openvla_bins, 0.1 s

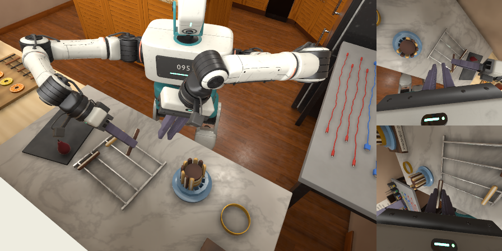R -184 55 713, 59 55 60, -64 -13 75, 14. L -65 24 639, -42 53 73, -90 -13 -42, 17. Base. Camera 1618, 5 -63 -77

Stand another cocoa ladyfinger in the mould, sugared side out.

135 125 127 150 155 145 20 124 122 127 121 132 142 33 128 128 128
